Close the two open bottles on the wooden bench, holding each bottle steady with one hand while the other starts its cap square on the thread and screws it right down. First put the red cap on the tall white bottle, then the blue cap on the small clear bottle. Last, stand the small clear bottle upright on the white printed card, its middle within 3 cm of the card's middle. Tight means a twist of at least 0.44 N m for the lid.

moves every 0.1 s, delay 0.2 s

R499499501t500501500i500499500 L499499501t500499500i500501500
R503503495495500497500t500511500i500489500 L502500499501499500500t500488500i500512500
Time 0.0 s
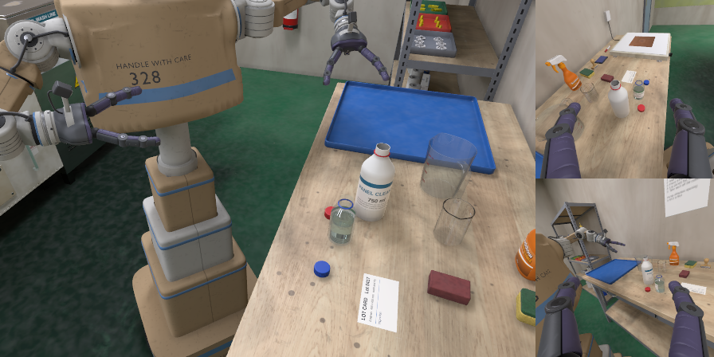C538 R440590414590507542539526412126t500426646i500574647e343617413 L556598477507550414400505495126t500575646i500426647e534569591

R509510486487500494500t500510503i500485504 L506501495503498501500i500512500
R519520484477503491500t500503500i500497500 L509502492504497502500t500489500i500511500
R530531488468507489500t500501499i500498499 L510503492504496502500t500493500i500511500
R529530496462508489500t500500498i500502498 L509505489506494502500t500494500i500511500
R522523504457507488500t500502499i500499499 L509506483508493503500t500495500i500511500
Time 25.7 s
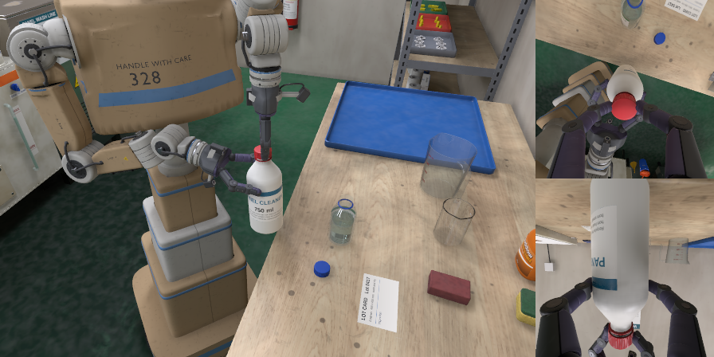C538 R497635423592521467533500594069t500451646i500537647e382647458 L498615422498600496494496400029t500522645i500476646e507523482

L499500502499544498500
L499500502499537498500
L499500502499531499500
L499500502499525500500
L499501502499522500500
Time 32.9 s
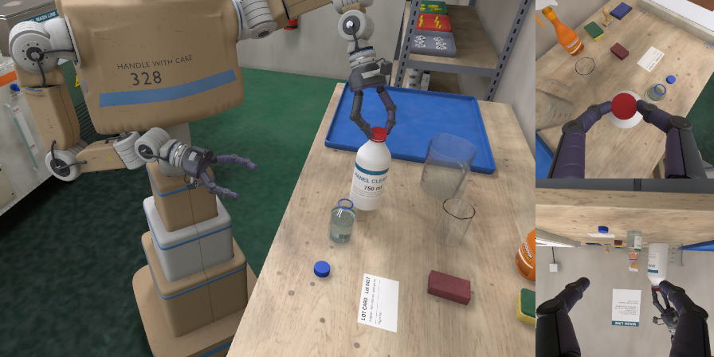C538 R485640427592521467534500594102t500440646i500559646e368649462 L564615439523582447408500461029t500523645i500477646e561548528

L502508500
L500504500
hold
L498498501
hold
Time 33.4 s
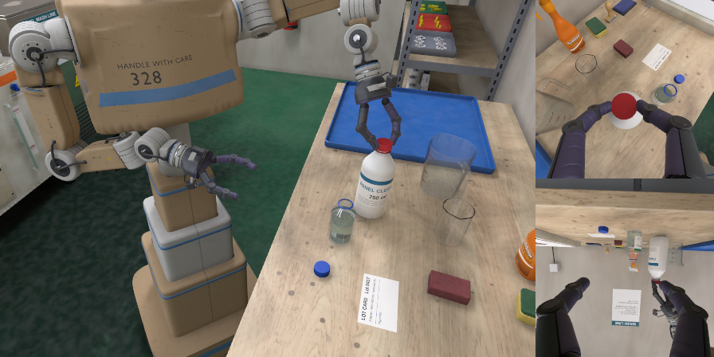C538 R485640427592521467534500594102t500440646i500559646e368649463 L568621439524582448408501460029t500523645i500477646e563554527

hold
hold
hold
L498496500
L497496500
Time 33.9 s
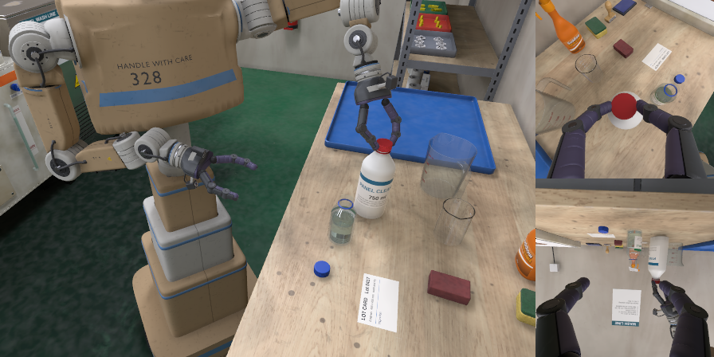C538 R485640427592521467534500594102t500440646i500559646e368649463 L568621439524582447408501460029t500523645i500477646e563554527

hold
L498497500
hold
L498497501
L498498501
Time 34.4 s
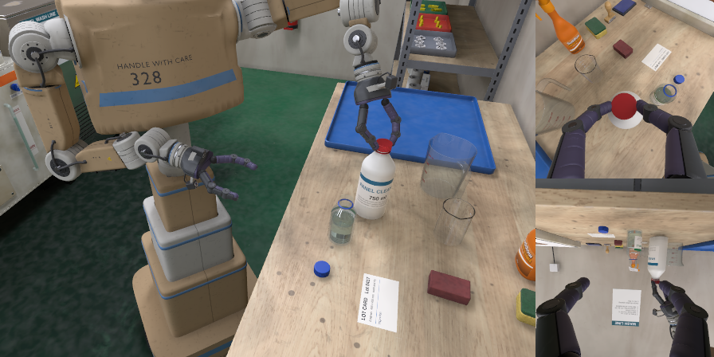C538 R485640427592521467534500594102t500440646i500559646e368649463 L567621439524582447408501460029t500523645i500477646e563554527

L498500501500500501500
L499502501
L499503501
L498503501
L497502501
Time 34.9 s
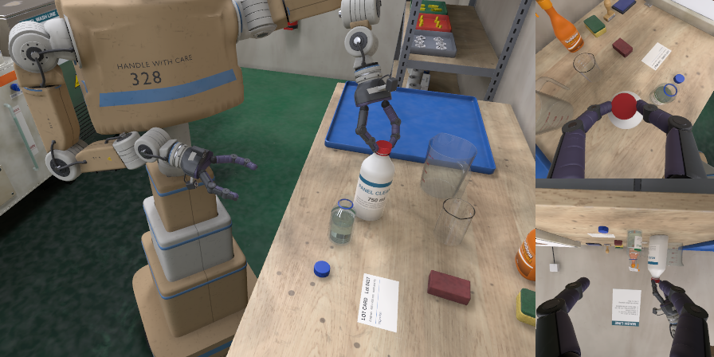C538 R485640427592521467534500594102t500440646i500559646e368649463 L567623439523582448408500460029t500523645i500477646e563554527

L498497501
hold
hold
L498497501
hold
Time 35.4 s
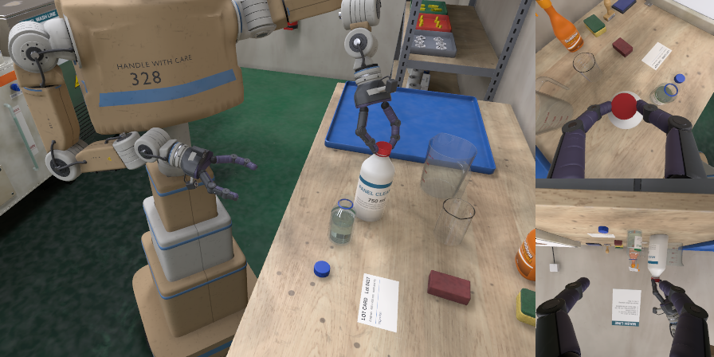C538 R485640427592521467534500594102t500440646i500559646e369649462 L567623439523582447408500460029t500523645i500477646e563555527

hold
Rt500505500i500494500 Lt500481493i500530488
Lt500498500i500503500
Lt500502500i500498500
Rt500502500 L498495502t500504500i500497500
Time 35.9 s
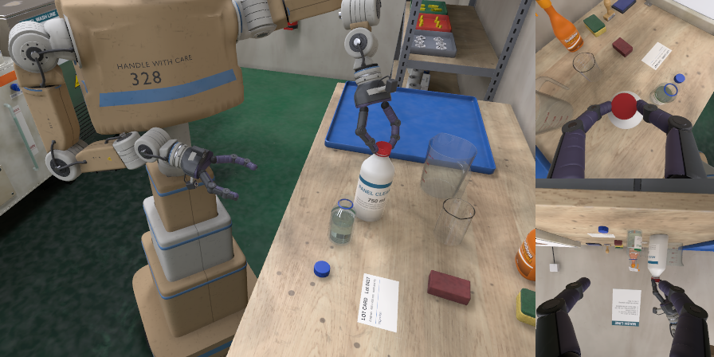C538 R485640427592521467534500594097t500443646i500557646e368649463 L567623439523582447408500460030t500523645i500476646e563555527

Rt500498500i500498500 L495488505t500508499i500492499
Rt500505501i500488501 L490480507t500516499i500484499
Rt500502500i500499500 L477476499t500516500i500488500
Ri500502500 L464479487t500508500
L460496475500499500500t500500501
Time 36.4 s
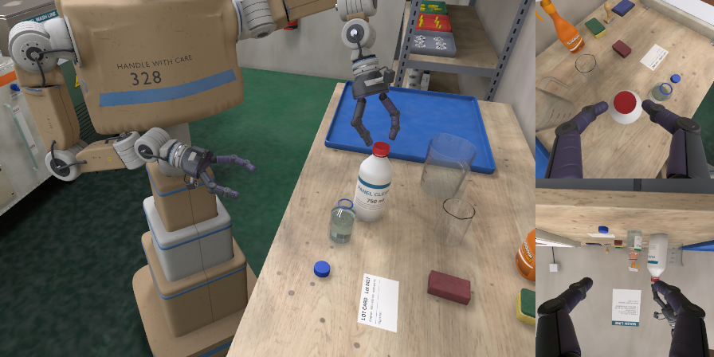C538 R485640427592521467534500594085t500446646i500548647e368649463 L565617440523582447408499460055t500536645i500465646e563553528

Rt500499500 L460516469
L466531472e489501453
L472537478
L480532486499501499500
L487523491
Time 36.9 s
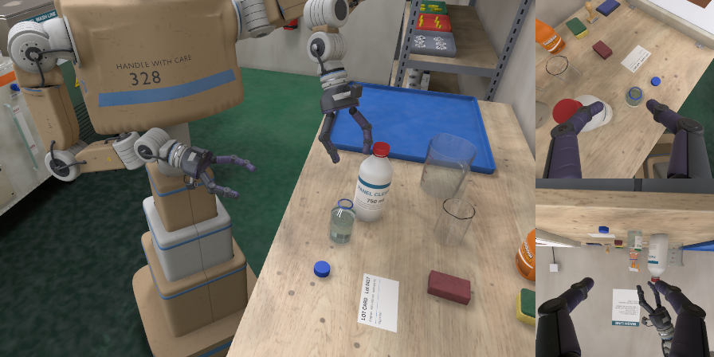C538 R485640427592521467534500594090t500446646i500553647e369649462 L545623427523582448409500459062t500540646i500461647e557547508

L493510496
L497502500
hold
hold
hold
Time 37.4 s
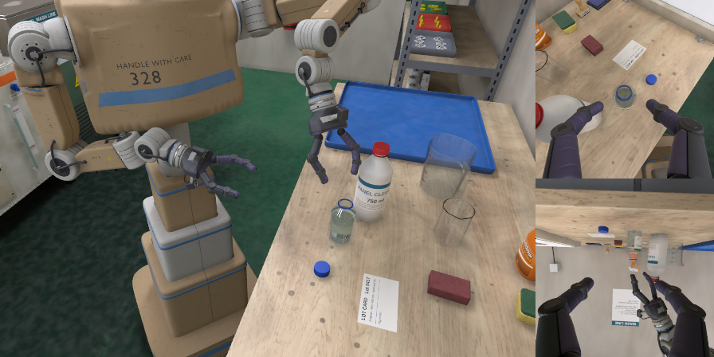C538 R485640427592521467534500594090t500446646i500553647e369648463 L540632424524581447409500460062t500540646i500461647e554552499

L501505496t500495500i500505500
L504513491
L506519487t500495500i500505500
L506521486t500495500i500505500
L505518488t500494500i500505500
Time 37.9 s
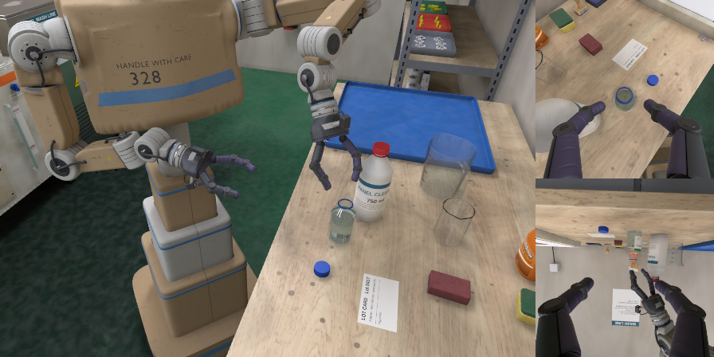C538 R485640427592521467534500594090t500446646i500553647e369648463 L542637421523582447408500460054t500535646i500464647e555554497

L503513491500500500500t500494500i500505500
L501506496t500494500i500505500
Lt500494500i500505500
Lt500494500i500505500
Lt500494500i500505500
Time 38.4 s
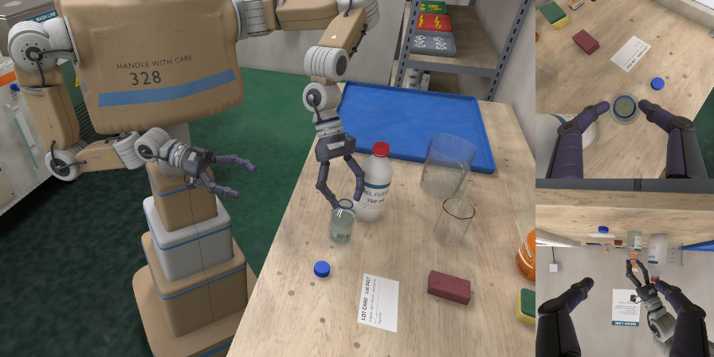C538 R485640427592521467534500594090t500446646i500553647e369648463 L544644416523582447409500460039t500527646i500471647e554560493

Lt500494500i500505500
Lt500494500i500505500
Lt500499500i500505500
Lt500487495i500519494
Lt500475487i500536482
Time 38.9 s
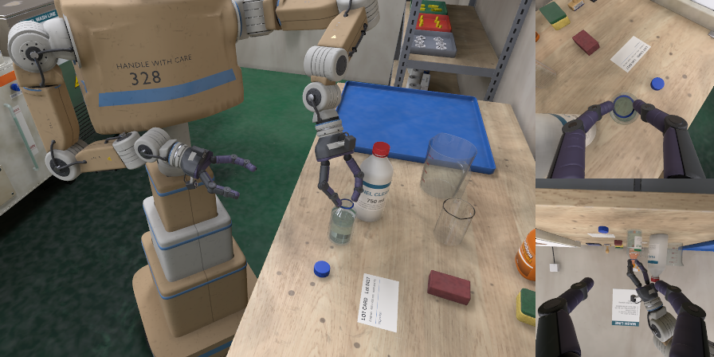C538 R485640427592521467534500594090t500446646i500553647e369648463 L544644416523582447408500460027t500520647i500476647e554560493

Lt500465479i500546470
Lt500466480
Li500547470
Lt500467482
hold
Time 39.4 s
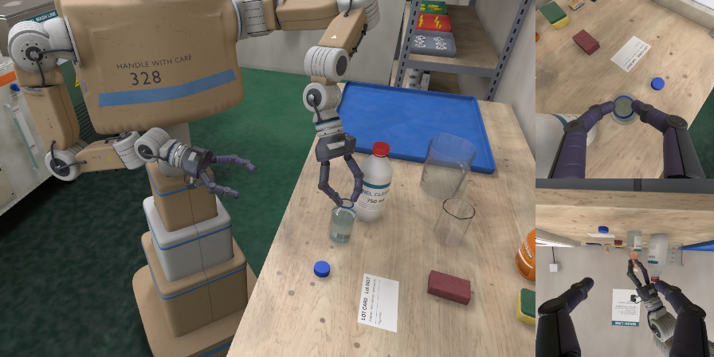C538 R485640427592521467534500594090t500446646i500553647e369648463 L544644416523582447409500460022t500517645i500479646e554560493

hold
L497494500
L496489501
L491485501
L484482502500501500500
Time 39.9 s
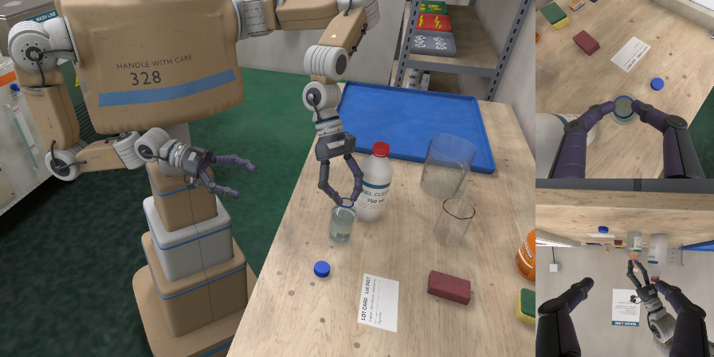C538 R485640427592521467534500594090t500446646i500553647e369648463 L544643416523582447409500460022t500517645i500479646e554560493

L475479503500503500500
L469479504500503500500e488481492
L462480505500503500500e485482488
L457483505500504500500e482486484
L453486505500505500500e479485482
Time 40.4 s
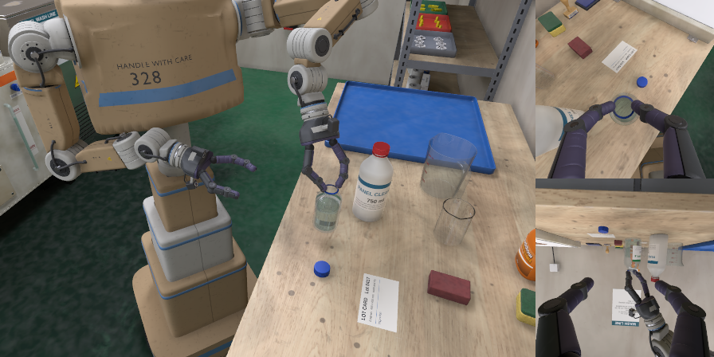C538 R485640427592521467534500594090t500446646i500553647e368649463 L533634417521581446407500463022t500517645i500479646e551553491

L453488506500505500500
L456489506500504500500
L458490505500504500500
L466491504500503500500
L473493504501503500500
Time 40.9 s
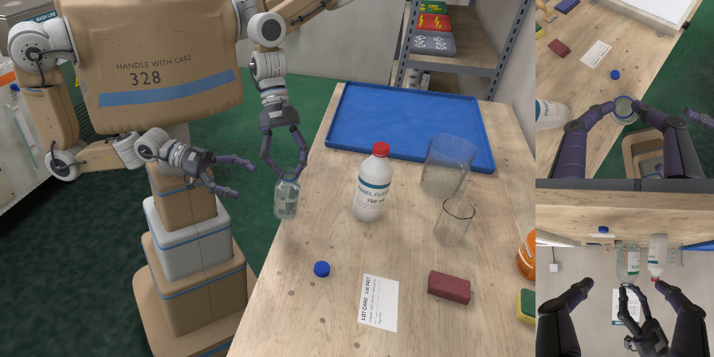C538 R485640427592521467534500594090t500446646i500553647e369649463 L509628421517581444404500471022t500517645i500479646e539545482

L481495504
L488496503500501500500
hold
hold
hold
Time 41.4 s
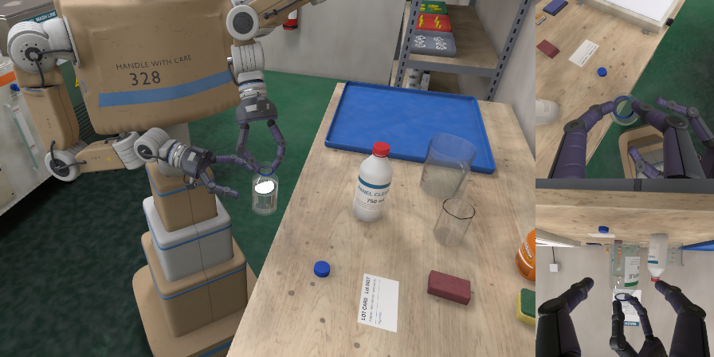C538 R485640427592521467534500594090t500446646i500553647e369649463 L498626422515581444403500474022t500517645i500479646e529541478

L499498501
hold
hold
hold
R506499499t500507500i500495500 L500499501
